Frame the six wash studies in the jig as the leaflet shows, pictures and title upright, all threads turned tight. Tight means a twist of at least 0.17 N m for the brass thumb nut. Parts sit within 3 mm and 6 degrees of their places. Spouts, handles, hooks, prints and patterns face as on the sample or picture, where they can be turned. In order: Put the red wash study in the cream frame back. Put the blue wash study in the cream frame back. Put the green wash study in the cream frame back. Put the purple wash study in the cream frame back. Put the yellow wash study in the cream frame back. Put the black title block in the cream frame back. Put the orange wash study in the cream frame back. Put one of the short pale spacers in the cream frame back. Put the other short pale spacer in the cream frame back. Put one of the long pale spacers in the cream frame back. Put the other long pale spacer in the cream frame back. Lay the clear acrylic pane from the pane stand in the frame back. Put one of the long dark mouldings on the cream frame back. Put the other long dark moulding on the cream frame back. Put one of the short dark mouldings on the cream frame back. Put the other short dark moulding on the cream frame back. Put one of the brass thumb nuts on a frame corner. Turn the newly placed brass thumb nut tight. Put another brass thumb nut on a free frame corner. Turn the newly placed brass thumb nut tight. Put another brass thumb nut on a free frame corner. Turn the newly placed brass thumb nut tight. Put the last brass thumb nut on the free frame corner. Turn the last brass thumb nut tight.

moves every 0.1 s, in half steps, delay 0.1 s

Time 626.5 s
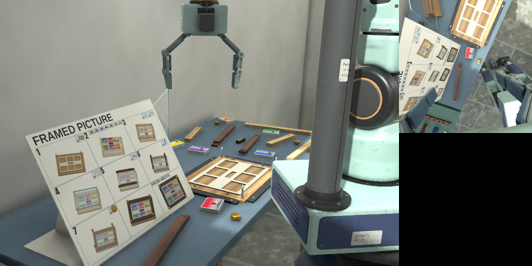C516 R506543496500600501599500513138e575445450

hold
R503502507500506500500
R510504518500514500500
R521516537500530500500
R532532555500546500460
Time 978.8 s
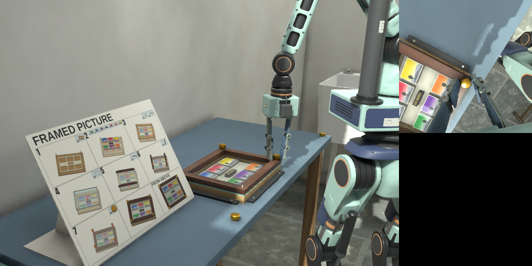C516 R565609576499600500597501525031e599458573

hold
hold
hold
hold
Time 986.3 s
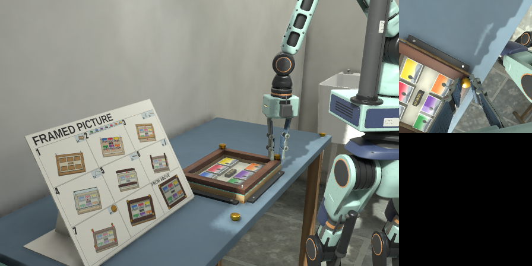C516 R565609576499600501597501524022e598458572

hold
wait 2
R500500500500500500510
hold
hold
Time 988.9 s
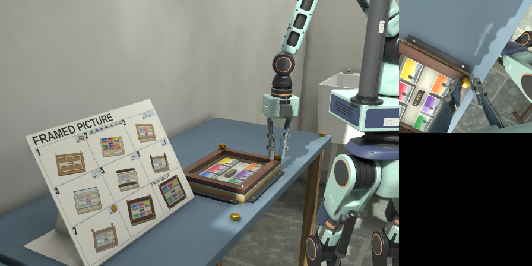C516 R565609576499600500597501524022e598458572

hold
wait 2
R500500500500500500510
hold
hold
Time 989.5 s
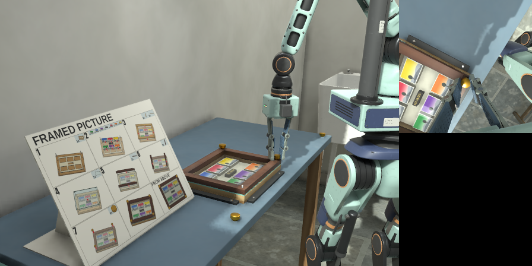C516 R565609576499600500597501524024e599458573

hold
R500502500500500500479
hold
hold
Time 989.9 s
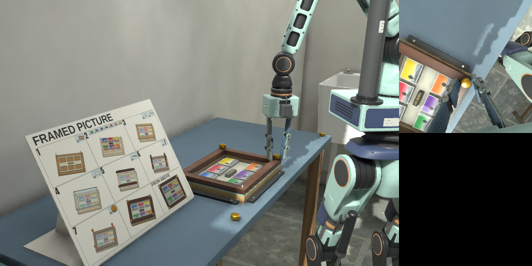C516 R565609576499600500597501524027e598458573

hold
hold
hold
hold
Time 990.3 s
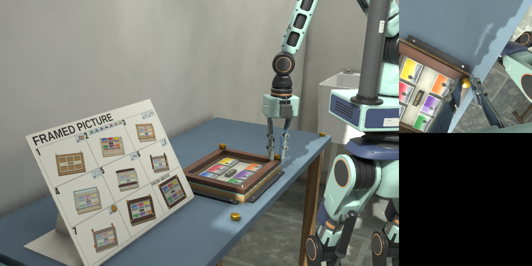C516 R565609576499600500597501524022e598458572

hold
R500500500500498500510
hold
hold
hold
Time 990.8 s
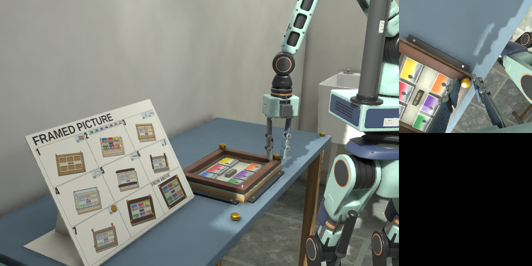C516 R565609576499600500597501525032e599458573

R500502500500500500490
R500502500500500500490
R498502500500500500490
R500500500500500500488
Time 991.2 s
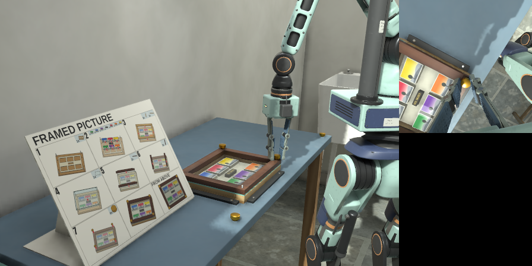C516 R565609576499600500597501525023e598458573

hold
hold
hold
hold
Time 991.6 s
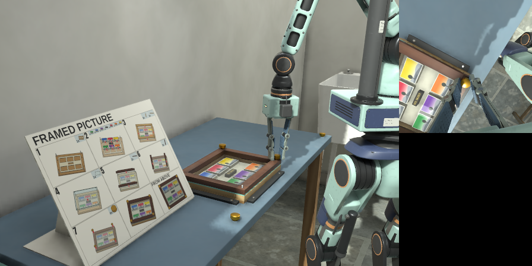C516 R565609576499600500597501525022e598458573

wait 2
R500500500500500500510
R500500500500500500509
hold
R500502500
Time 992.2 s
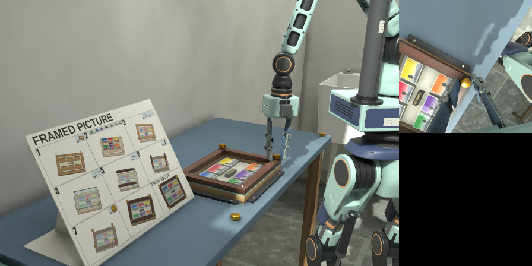C516 R565609576499600500597501525032e599458573

R500502500500500500480
hold
hold
hold
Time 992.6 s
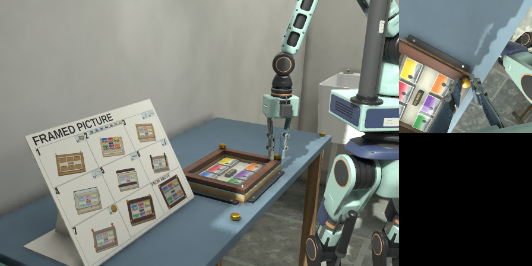C516 R565609576499600500597501525023e598458573

hold
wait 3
R500500500500500500510
hold
hold
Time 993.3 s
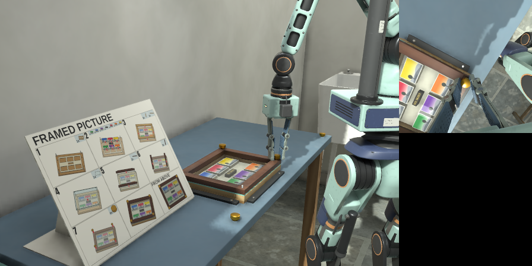C516 R565609576499600500597501525026e599458573

hold
R498502500500500500479
hold
hold
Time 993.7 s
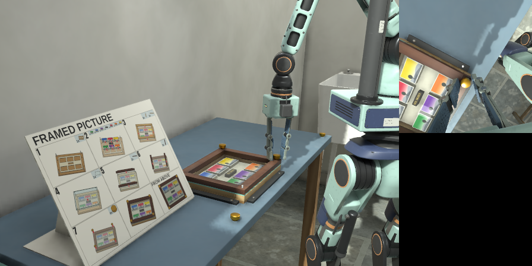C516 R565609576499600500597501525030e598458573

hold
hold
hold
hold
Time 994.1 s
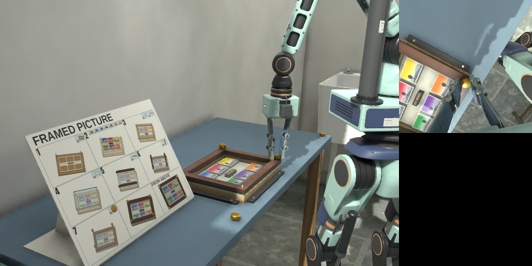C516 R565609576499600500597501525022e598458573

hold
R500500500500500500510
hold
hold
hold
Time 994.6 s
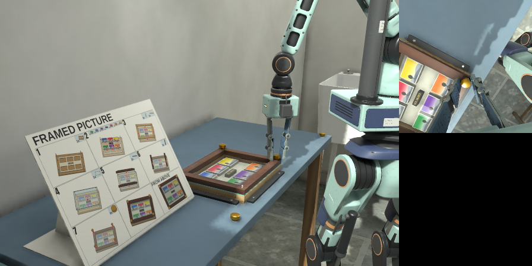C516 R564609576499600500597501525032e599458573

R500502500500500500479
hold
hold
hold
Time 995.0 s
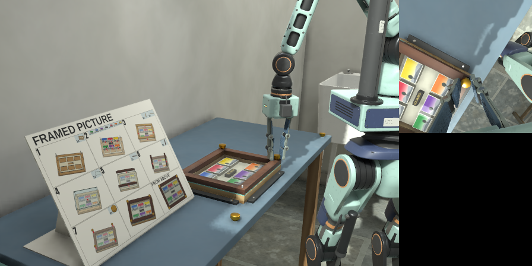C516 R565609576499600500597501525023e598458573

hold
hold
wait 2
R500500500500500500510
hold
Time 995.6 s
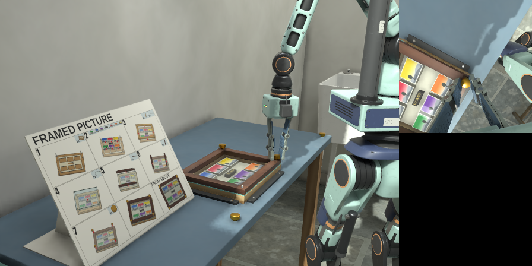C516 R565609576499600500597501525022e598458573

hold
hold
R500502500500500500479
hold
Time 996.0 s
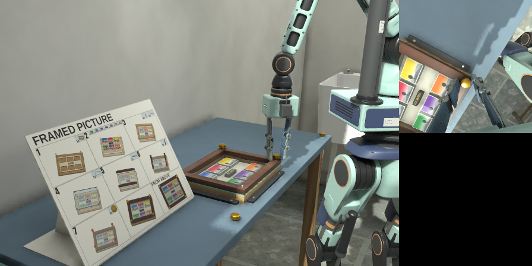C516 R565609576499600500597501525032e599458573

hold
hold
hold
hold
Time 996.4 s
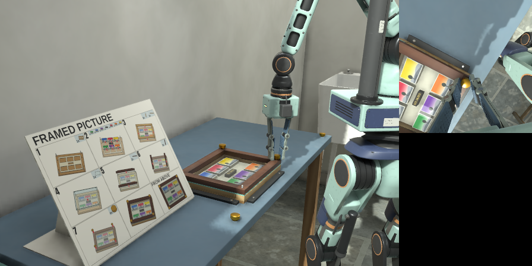C516 R565609576499600500597501525022e598458573

hold
hold
R500500500500500500510
hold
hold
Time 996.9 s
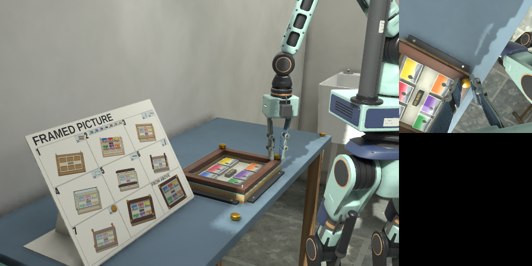C516 R565609576499600500597501525028e599458573

hold
R500502500500500500490
R500502500500500500479
hold
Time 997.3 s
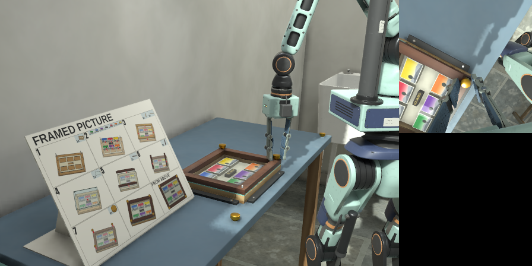C516 R565609576499600500597501525026e599458573

hold
hold
hold
hold
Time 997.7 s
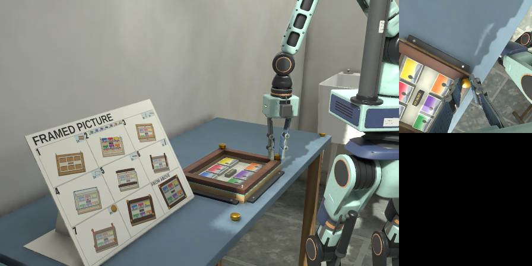C516 R565609576499600500597501525022e598458573

hold
R500500500500500500510
hold
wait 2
R500502500500500500479
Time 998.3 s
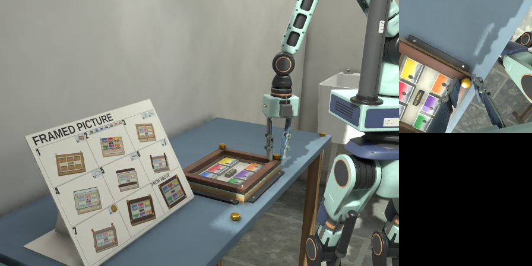C516 R565609576499600500597501525032e599458573

hold
hold
hold
hold
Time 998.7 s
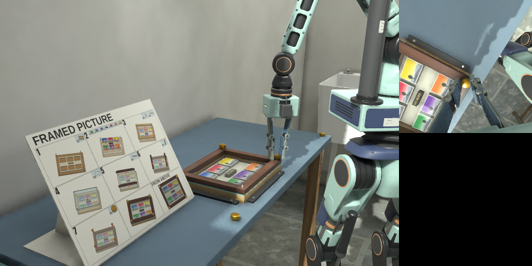C516 R565609576499600500597501525022e598458573

hold
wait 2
R500500500500500500510
hold
hold
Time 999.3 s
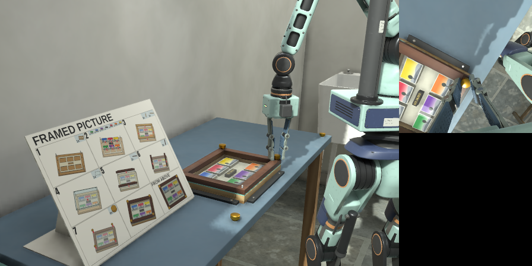C516 R565609576499600500597501525025e598458573

hold
R500502500500500500480
hold
hold
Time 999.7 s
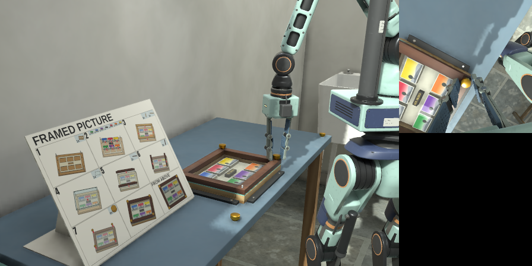C516 R565609576499600500597501525026e598458573

hold
hold
hold
hold
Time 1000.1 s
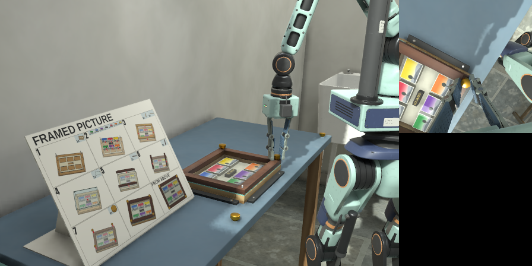C516 R565609576499600500597501525022e598458573

hold
R500500500500500500510
hold
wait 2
R500502500500500500479
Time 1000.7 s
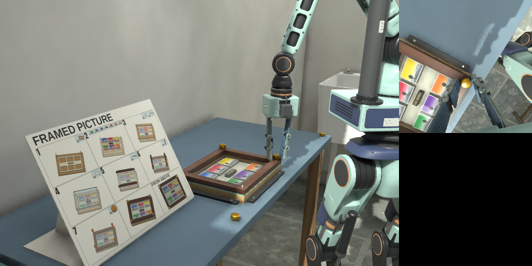C516 R564609576499600500597501525032e599458573

hold
hold
hold
hold
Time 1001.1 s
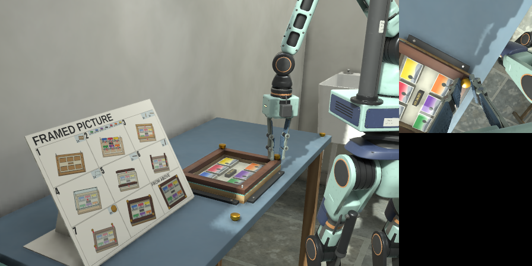C516 R565609576499600500597501525023e598458573

hold
hold
hold
R500500500500500500510
hold
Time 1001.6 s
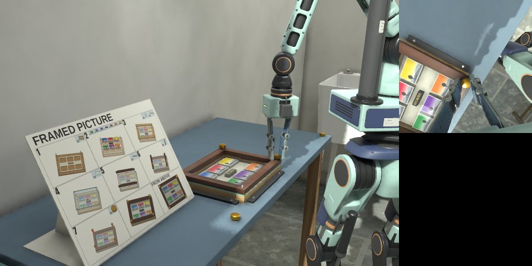C516 R565609576499600500597501525023e598458573

hold
hold
R500502500500500500490
R500502500500500500490
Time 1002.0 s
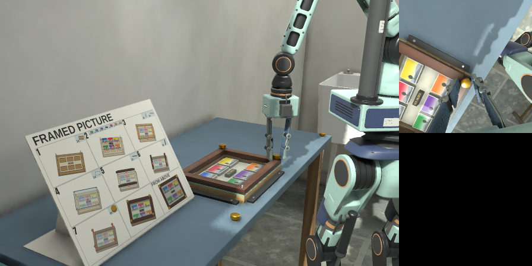C516 R565609576499600500597501525032e598458573

R500502500500500500490
R500500500500500500488
hold
hold
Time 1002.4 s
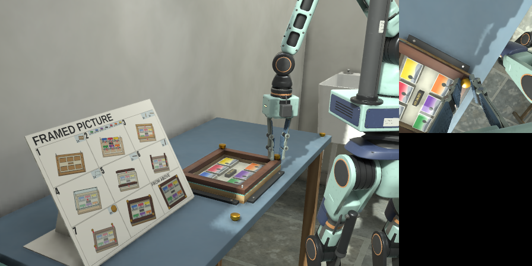C516 R565609576499600500597501525023e598458573

hold
hold
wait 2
R500500500500500500510
hold
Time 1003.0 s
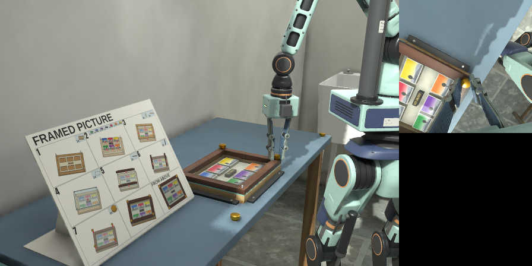C516 R565609576499600500597501525023e598458573

hold
hold
R500502500500500500479
hold
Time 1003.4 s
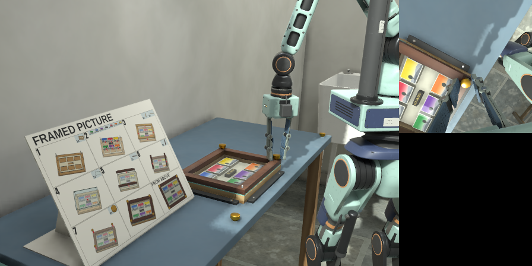C516 R565609576499600500597501525032e598458573

hold
hold
hold
hold
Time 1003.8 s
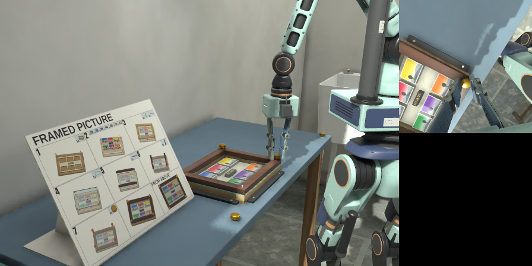C516 R565609576499600500597501525022e598458573

hold
hold
R500500500500500500510
hold
hold
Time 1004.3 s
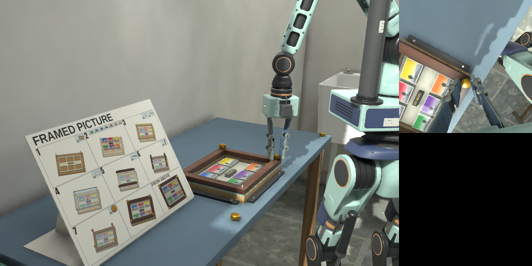C516 R565609576499600500597501525032e599458573

hold
R500502500500500500490
R500502500500500500480
hold
hold
